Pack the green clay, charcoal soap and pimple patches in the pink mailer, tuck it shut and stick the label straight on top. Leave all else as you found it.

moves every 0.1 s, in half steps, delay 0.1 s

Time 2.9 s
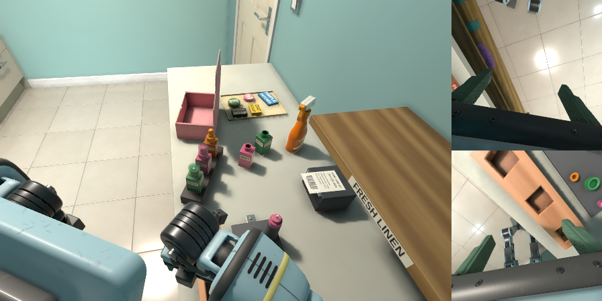C546 R493648293500600500594500467110e554606246 L429646298500600500406500534110e354605318

hold
R500494500e503512509 L500494500e503504505
R500480500e505526523 L500482500e508508511
R500466500e504526529 L500466500502500500500e512502514
R500452498502500498500e498516528 L500452498e515490510
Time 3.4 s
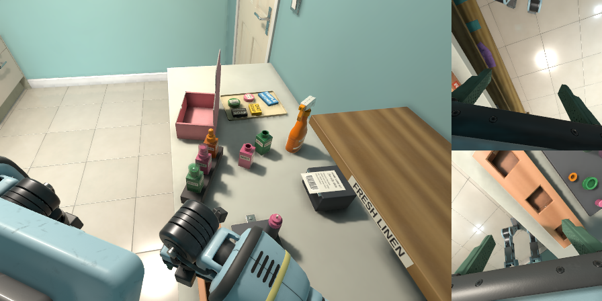C546 R493645292499600500594501467110e554608248 L428643298500600500406500534110e355606319

R500450498e494504523 L500450498e511482506
R500454500e493494517 L498454498e508478503
R500456500e492484511 L498456500e504472501
R500456500e491482509 L500456500e504470499
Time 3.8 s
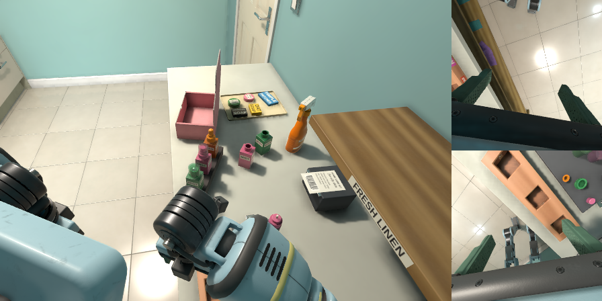C546 R493634292500600501594500467110e553609253 L428632298501600501406500534110e358602320

R500456500e491482507 L502456500e505470497
R500464500e491486507 L500464500e503474496
R500472500e491486503 L500472502e502482498
R500482502498500500500e495482495 L502482502e502488498
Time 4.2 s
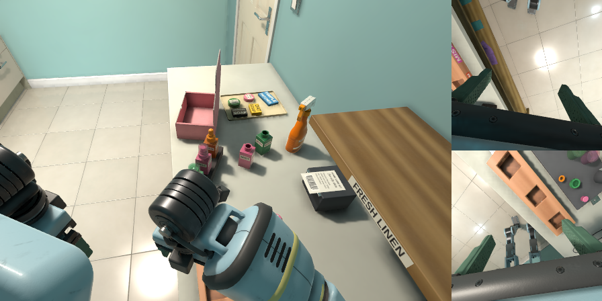C546 R493625292500600501594500467110e551606254 L428623298500600501406500534110e358596320

R501498504e499490494 L502496502498500500500e504502501
hold
hold
hold
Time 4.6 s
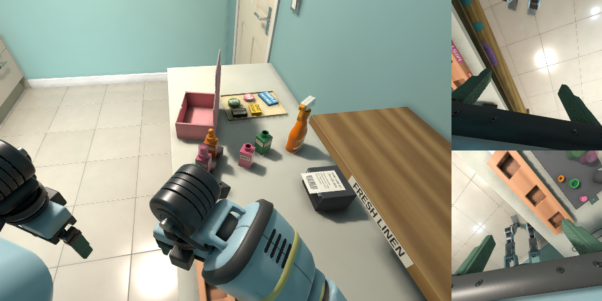C546 R494625293500600500594500467110e551604254 L429622298500600499406501534110e359596320

hold
hold
hold
B500502499
B500503498
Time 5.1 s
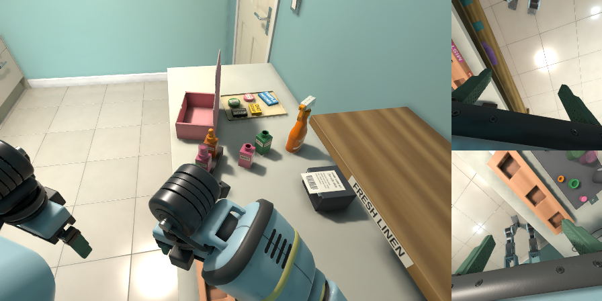C546 R493624293500600500594500467110e551604254 L429622298501600500406501534110e359595320

B501504497
B501505497
B501506496
B501506495
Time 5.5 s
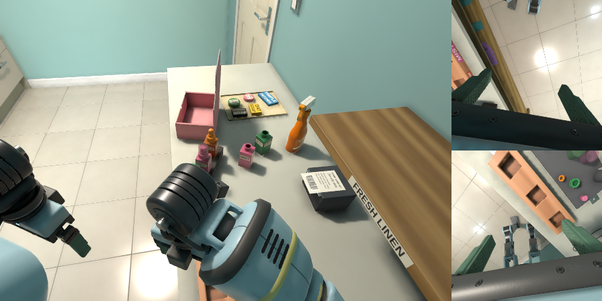C546 R493624293500600500594500466110e549603253 L428622299501600500406501535110e358595321

B501507494
B501509494
B501510493
B502511492
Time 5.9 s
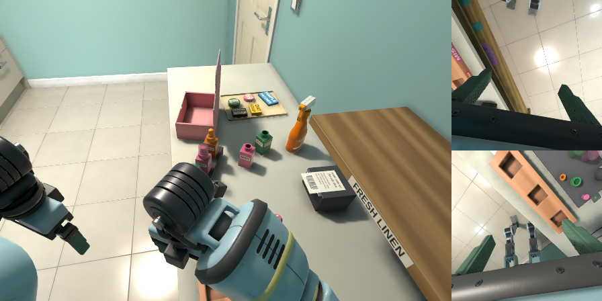C546 R491624293500600500593500464110e547603253 L427622300501600500407501537110e357595324

B502512491
R500500500 B502513491
B502514490
B502515489
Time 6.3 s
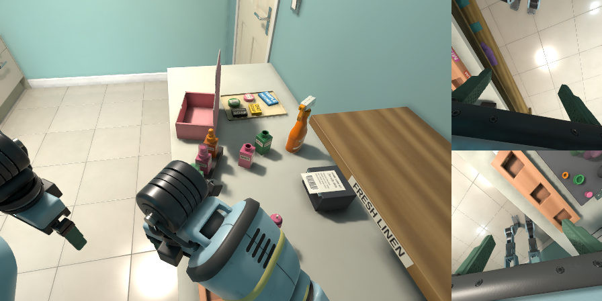C546 R489624294500600500592500462110e544603252 L424622303501600500408501539110e356595328

B502516489
B502517488
B503518487
B503519486
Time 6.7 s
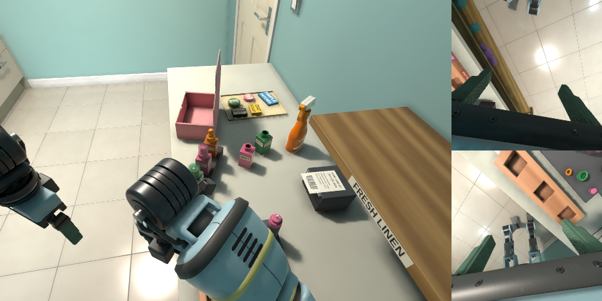C546 R485624295500600500591500459110e539603251 L421622306501600500409501542110e354595333

B503520486
B503520486
B503521485
B503522484
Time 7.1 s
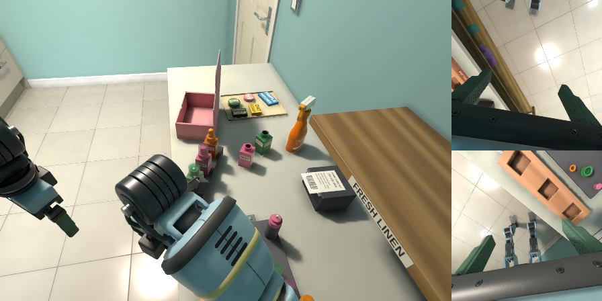C546 R482624297500600500589500455110e533603251 L418622310501600500411501546110e352595341

B503524483
B504525483
B504525482
B504525481
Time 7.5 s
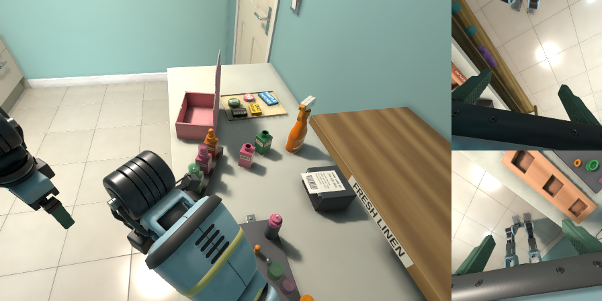C546 R477624298500600500587500451110e526603250 L414622315501600500414501550110e349595349

R502500500500500502500 B504526481
L500500500 B504528481
B504529480
B505529479
